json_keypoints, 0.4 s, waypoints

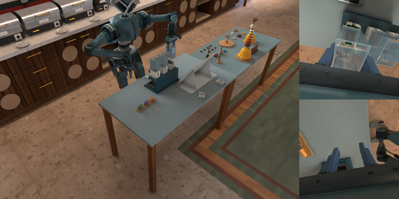R 389 -303 180, 1 0 -100, -100 1 -1, 48. L 517 110 332, 0 -1 -100, -1 -100 1, 58. Base. Camera 1735 -1332 1362, -55 52 -66, 70 71 -2
{"right": {"points": [387.7, -303.5, 300.4, 422.7, -303.7, 180.7, 355.2, -303.3, 180.0]}, "left": {"points": [517.0, 111.4, 452.1, 516.3, 71.6, 332.4, 517.0, 149.3, 331.8]}, "base": [0.0, 0.0, 0.000]}

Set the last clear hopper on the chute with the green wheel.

{"right": {"points": [387.5, -303.3, 300.3, 422.5, -303.6, 180.7, 355.0, -303.1, 180.0]}, "left": {"points": [519.4, 102.4, 437.3, 518.2, 63.9, 317.8, 518.7, 137.7, 316.8]}, "base": [0.1, 0.0, 0.000]}
